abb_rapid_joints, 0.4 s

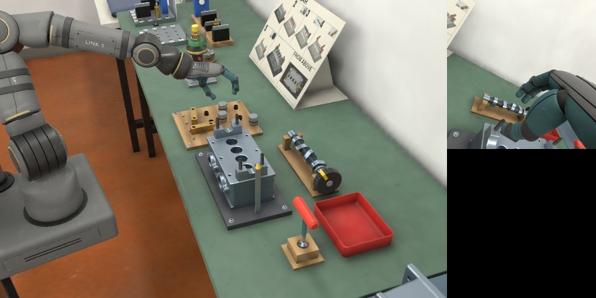R joints 78 -34 69 124 34 14 11, 511 -17 203, 39 -4 -92, 78 -52 35, 44, tips 13 12 104, 20 68 105, 5 68 105. Torso joints 515. Base. Camera 54 -957 784, 35 73 -59, 89 -46 -4
MoveAbsJ [77.9,-33.9,68.9,124.1,34.1,14.1,10.7], vmax, fine, tool0;
g_MoveTo 43.6;
Set_thumb [12.7,11.6,104.2];
Set_index [19.7,67.8,105.1];
Set_middle [5.4,67.8,104.8];
Set_torso [514.9];
Set_base [0.0,0.0,0.0];

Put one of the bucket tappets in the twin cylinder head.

MoveAbsJ [108.4,-20.2,110.0,115.8,28.1,3.4,1.0], vmax, fine, tool0;
g_MoveTo 43.7;
Set_thumb [12.8,11.3,104.2];
Set_index [19.7,67.9,105.1];
Set_middle [5.4,67.9,104.8];
